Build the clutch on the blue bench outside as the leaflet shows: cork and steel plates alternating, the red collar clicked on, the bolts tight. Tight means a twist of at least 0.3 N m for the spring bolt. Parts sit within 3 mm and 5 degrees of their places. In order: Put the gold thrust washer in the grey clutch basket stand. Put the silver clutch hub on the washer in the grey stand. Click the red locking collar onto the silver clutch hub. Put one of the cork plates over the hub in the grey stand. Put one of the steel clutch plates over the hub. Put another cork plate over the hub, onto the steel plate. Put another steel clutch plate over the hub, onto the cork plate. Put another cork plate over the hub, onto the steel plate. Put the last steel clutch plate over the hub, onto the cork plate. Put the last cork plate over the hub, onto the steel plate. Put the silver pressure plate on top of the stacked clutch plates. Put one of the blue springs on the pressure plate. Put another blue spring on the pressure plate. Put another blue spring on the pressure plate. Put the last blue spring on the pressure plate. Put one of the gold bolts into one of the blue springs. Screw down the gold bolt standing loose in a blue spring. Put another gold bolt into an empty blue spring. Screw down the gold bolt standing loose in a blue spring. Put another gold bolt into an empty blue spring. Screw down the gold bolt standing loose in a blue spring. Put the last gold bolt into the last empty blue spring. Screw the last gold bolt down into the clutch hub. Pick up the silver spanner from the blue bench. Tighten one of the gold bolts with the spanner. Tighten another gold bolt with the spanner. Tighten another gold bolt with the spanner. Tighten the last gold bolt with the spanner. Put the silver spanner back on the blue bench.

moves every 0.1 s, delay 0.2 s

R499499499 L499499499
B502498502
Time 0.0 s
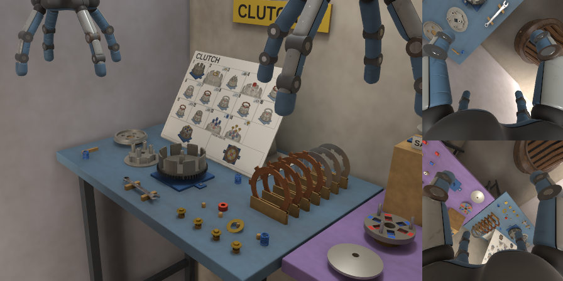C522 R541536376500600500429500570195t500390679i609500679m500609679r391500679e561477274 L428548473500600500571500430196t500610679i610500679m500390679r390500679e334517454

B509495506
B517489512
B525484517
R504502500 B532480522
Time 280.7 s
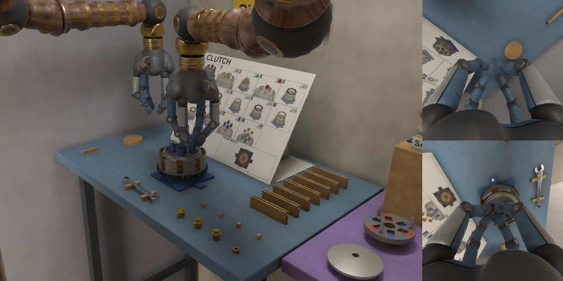C522 R493599491500600501415500553014t500483679i517500679m500517679r483500679e529518393 L462598555500600500420500439026t500523679i523500679m500477679r477500679e391521479

R500503498500551500500t500502500i497502499
R500503498500551500500m499498499r502500499
R500503497500551499500t500502499
R500503497500551499500e491501502
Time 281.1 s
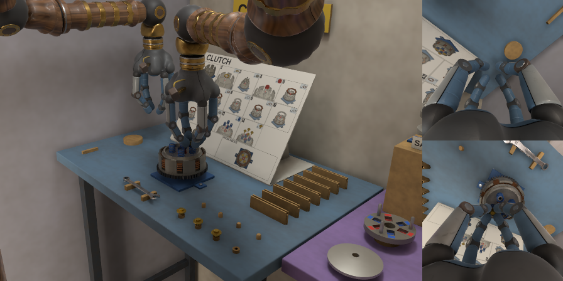C522 R493599491500600500475500597014t500483680i517500679m500516679r483500679e526520392 L462598555500600500420500439026t500523679i523500679m500477679r477500679e391521479

R500503498500551500500t500502499r503500500
R500503498500551500500t500502499m500497499
R500503497500551500500i497502498
R500503497500551500500
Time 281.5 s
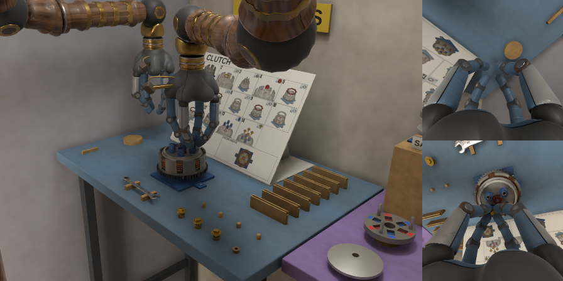C522 R493599491500600500548500588014t500483679i516500679m499517679r483499680e523522391 L462598556500600500420500439026t500523679i523500679m500477679r477500679e391521479

R500503498500551500500r504501498
R500503497500551499500
R500503497500551499500t500503499i497501499m501497498
R500503497500551500500r504500498e491501501
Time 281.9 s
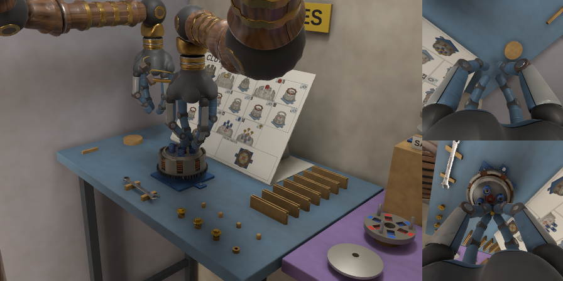C522 R493599491500600500595500531014t500483679i516501679m499517679r483500680e519525390 L462598555500600500420500439026t500523679i523500679m500477679r477500679e391521479

R500503497500551500500
R500503497500551499500i497500499r504500498
R500503497500551499500m500496498
R500503497500549500500t500502498
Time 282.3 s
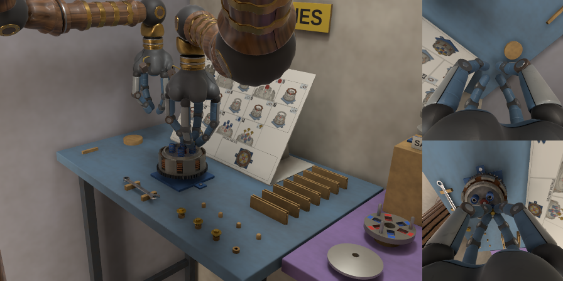C522 R493599491500600500590500457013t500484679i517501679m500517679r483501679e516527389 L462598556500600500420500439026t500523679i523500679m500477679r477500679e391521479

R500499497500532500500
R501495497500513499500i496500498r504499497
R501495497m499496499r504499498
Rt500499501i498500499m500499500r500499500
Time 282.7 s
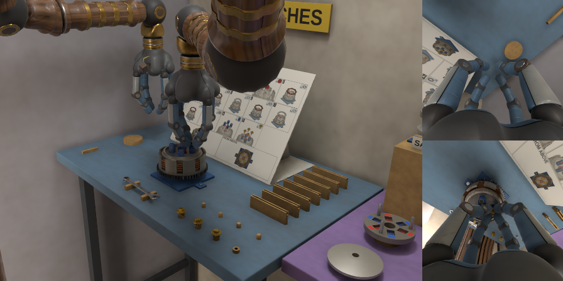C522 R493598491500600500561500421010t500485677i515500679m500515678r486500678e514528388 L462598556500600500420500439026t500523679i523500679m500477679r477500679e391521479

Ri502500500m500502501r497500501
Rt500498501i502500501r497500501
R500499499500498500500i502500501m500502501r498500501
R500499499500480500500r499500501e504492506
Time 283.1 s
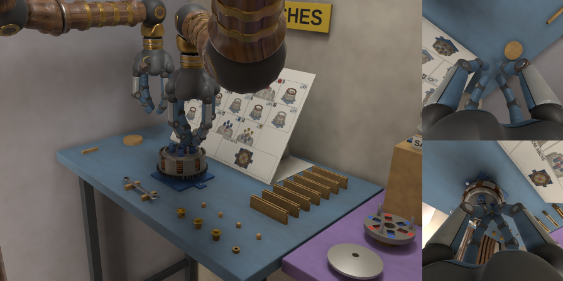C522 R493598491500600500560500420011t500484678i515500678m500515678r485500678e514529388 L462598556500600500420500439026t500523679i523500679m500477679r477500679e391521479

R500498498500460500500
R501499498500451501500
R500498499500449501500
R500498498500449500500
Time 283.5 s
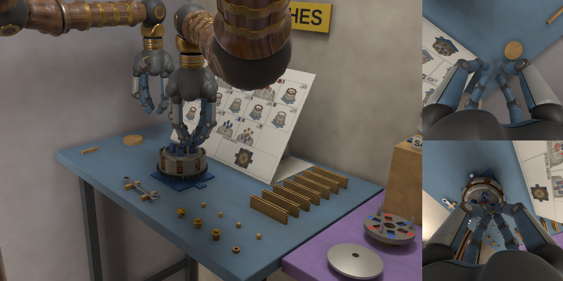C522 R493598491500600499591500459013t500484679i516500679m500516679r484500679e517527389 L462598556500600500420500439026t500523679i523500679m500477679r477500679e391522479

R500499498500451500500e508490506
R500500498500451501500
R501499499500451501500
R501498499500451501500
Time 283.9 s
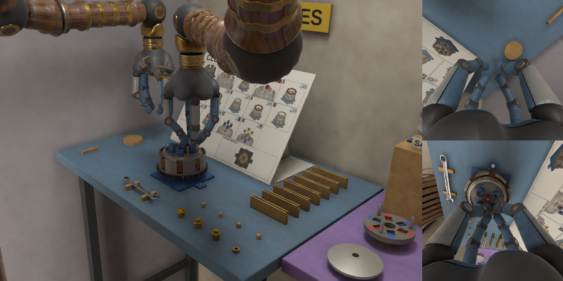C522 R493598491500600500594500533013t500484679i516500679m500516679r484500679e520525390 L462598556500600500420500439026t500523679i523500679m500477679r477500679e391522479

R500498498500451500500
R500499498500451500500
R500499498500452500500e505488507
R500498498500452501500
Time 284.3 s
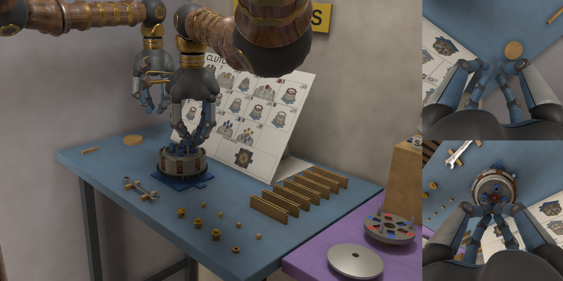C522 R493598491501600500547500588013t500484679i516500679m500516679r484500679e523523391 L462598556500600500420500439026t500523679i523500679m500477679r477500679e391522479

R500498498500451501500
R500499498500451500500
R500499499500451500500
R500499498500451500500
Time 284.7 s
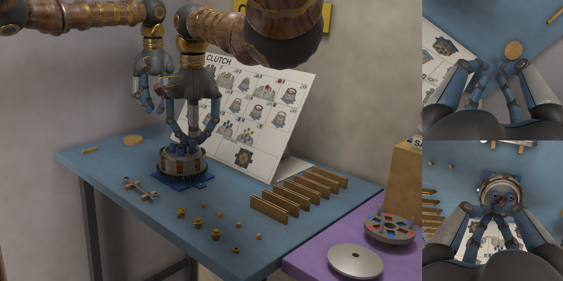C522 R493598491501600500475500597013t500484679i516500679m500516679r484500679e527520392 L462598556500600500420500439026t500523679i523500679m500477679r477500679e391521479

R500499498500451500500e504489507
R500498498500451500500
R500498499500451501500
R500499498500451501500
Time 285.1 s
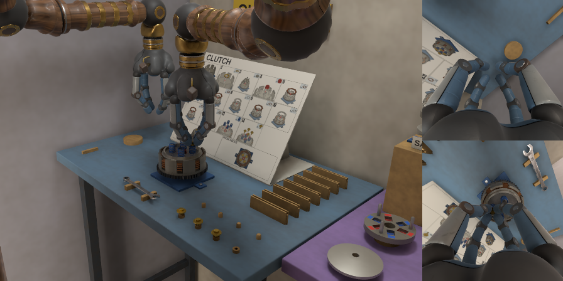C522 R493598491501600501411500546013t500484679i516500679m500516679r484500679e530517393 L462598556500600500420500439026t500523679i523500679m500477679r477500679e391522479

R501499498500452500500
R500498498500452500500
R499499498500451500500e500488507
R500499498500451500500
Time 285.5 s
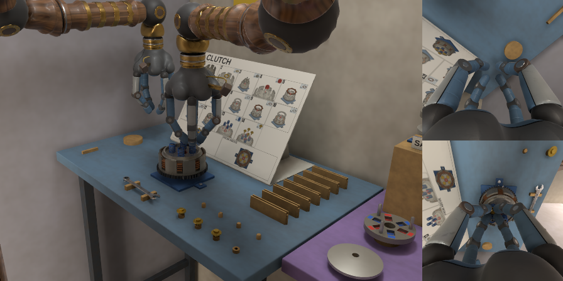C522 R493598491500600500401500483013t500484679i516500679m500516679r484500679e532514394 L462598556500600500420500439026t500523679i523500679m500477679r477500679e391522479

R501498498500451500500
R500499498500451501500
R500498499500451501500
R500498498500451500500
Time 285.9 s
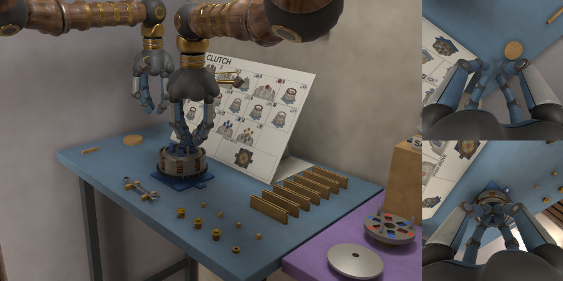C522 R493598491500600500439500420013t500484679i516500679m500516679r484500679e534511395 L462598556500600500420500439026t500523679i523500679m500477679r477500679e391522479

R500500498501457500500e498492506
R500505498501476500500
R500506498500499500500
R499505498500524500500
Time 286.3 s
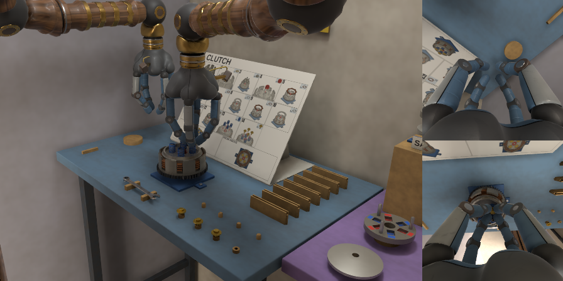C522 R493599491500600500493500400013t500484679i516500679m500516679r484500679e535509396 L462598556500600500420500439026t500523679i523500679m500477679r477500679e391521479

R500504498500541500500
R500503498500548500500
R500503498500549500500m499500500e492505500
R500503497500549500500
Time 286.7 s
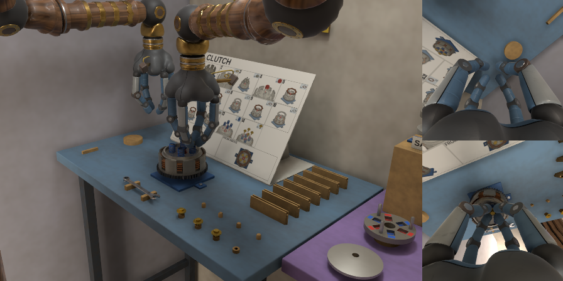C522 R493599491500600500446500416014t500483679i516500679m501517679r484501679e533511396 L462598555500600500420500439026t500523679i523500679m500477679r477500679e391521479

R500503497500549500500t500501500
R500503497500549499500m498499499
R499503498500549499500
R499503498500549500500t500501500e490503501
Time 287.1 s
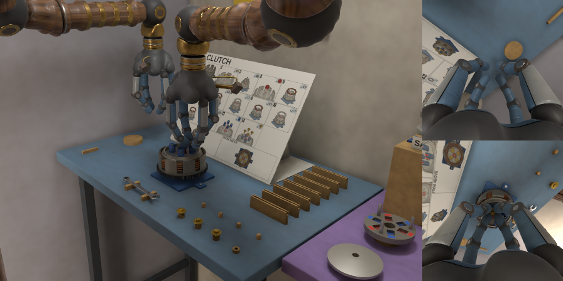C522 R493599491500600501404500472014t500483679i517500679m501517679r483501679e532514394 L462598555500600500420500439026t500523679i523500679m500477679r477500679e391522479

R500503497500549500500m498498500
R500503497500550500500m499498500
R500503498500551500500r501499500
R500503498499551500500
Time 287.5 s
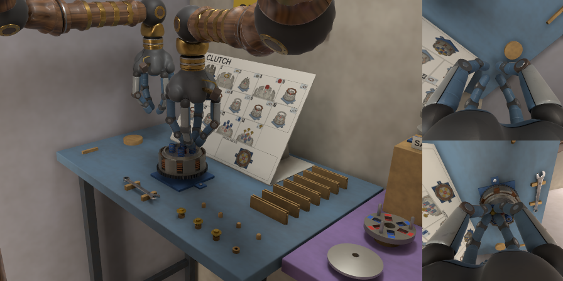C522 R493600491500600501410500544014t500483679i517500679m500517679r483500679e530517393 L462598555500600500420500439026t500523679i523500679m500477679r477500679e391521479

R500503497499551499500e489502501
R500503497500551499500i498501499m499498499
R500503498500551500500
R500503497500551500500t500502499i497501499m499497499
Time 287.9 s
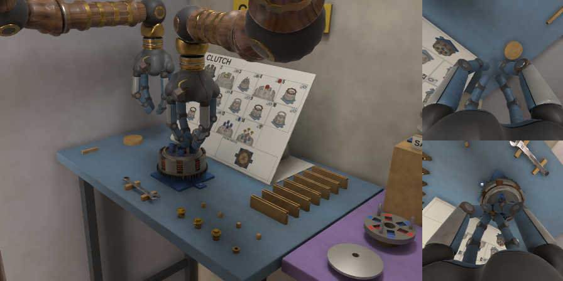C522 R493600491500600500464500593014t500483679i517500679m500517679r483500679e527519392 L462598556500600500420500439026t500523679i523500679m500477679r477500679e391522479

R499503497500552499500
R499503498500552499500i497502499e490501500
R500503497500551500500m500497499r502499499
R500503497500551500500r503500499
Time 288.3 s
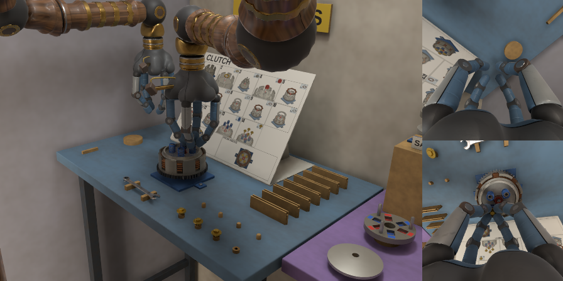C522 R493600491500600500539500592014t500483679i516500679m499517679r483500680e524522392 L462598555500600500420500439026t500523679i523500679m500477679r477500679e391522479

R500503497500551500500t500503499
R500503497500551499500
R499503497500551499500m501497498r503500498
R500504497500551499500
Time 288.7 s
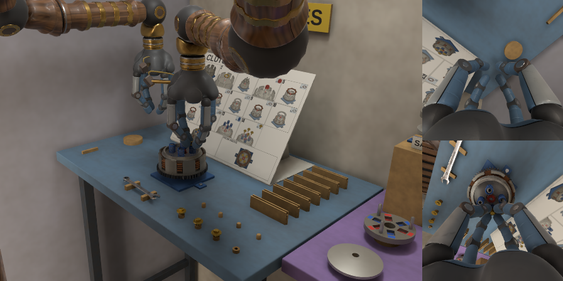C522 R493599491500600500595500531013t500484679i516500679m499517680r483500680e520524390 L462598555500600500420500439026t500523679i523500679m500477679r477500679e391522479

R500503497500551500500e491501500
R500503497500551500500
R500503497500551499500m500496498
R500503497500551499500r503499498
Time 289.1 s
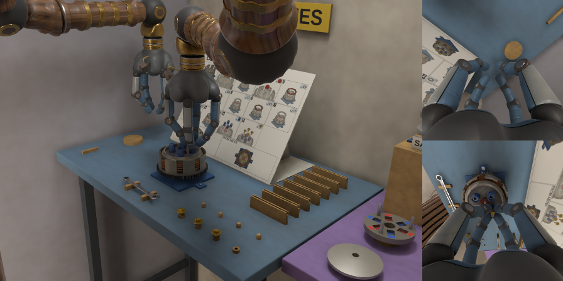C522 R493600491499600500594501466014t500484679i516500679m500517679r483500679e517526389 L462598556500600500420500439026t500523679i523500679m500477679r477500679e391521479

R500503497500549500500t500502498i498500499
R500499497500532500500m500495498r504499499
R500495497500512499500
R500495497500503499500i497501499
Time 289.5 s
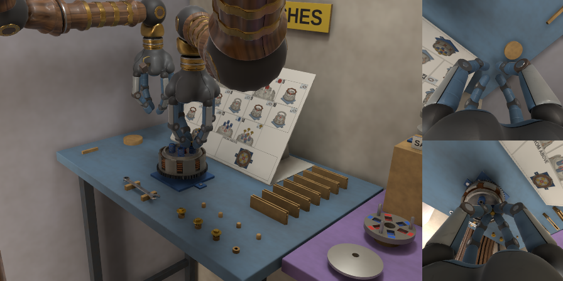C522 R493599491499600500556501417013t500484678i517500679m500517679r484500678e514528388 L462598555500600500420500439026t500523679i523500679m500477679r477500679e391521479

Rt500499501i499500500m500498499r501500500
R500498498i501500501m500502501r498500501
Rm500503501r497500501
R500499498500498500500e502494505
